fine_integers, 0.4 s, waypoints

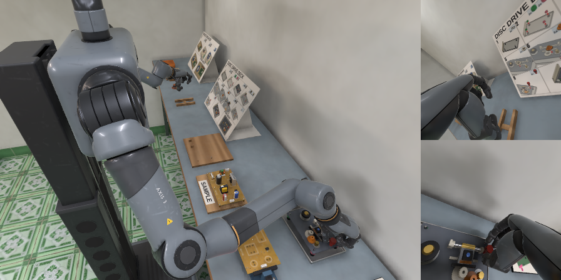R 594 -371 59, -1 0 -100, 92 -39 -1, 21, tips 17 28 124, 25 66 124, 6 65 125, -13 40 67. L 359 619 151, 20 28 -94, -74 -59 -33, 20, tips 17 -21 108, 26 -71 109, 6 -44 74, -13 -40 66. Base. Camera 132 -642 714, 23 77 -60, 96 -29 0
59410,-37071,5864,-26140,-17365,79,2129,1698,2790,12361,2524,6597,12446,560,6540,12485,-1312,4042,6652,35852,61907,15112,-25306,11873,-869,1968,1738,-2146,10757,2623,-7148,10857,560,-4380,7442,-1313,-4039,6631,0,0,0

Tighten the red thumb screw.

59377,-37051,5909,-17364,-26120,31,2122,1713,2782,12363,2519,6560,12449,560,6546,12482,-1312,4046,6660,35904,61954,15050,-25348,12038,-960,2049,1746,-2154,10756,2620,-7152,10853,560,-4463,7362,-1336,-4075,6609,3,-4,6
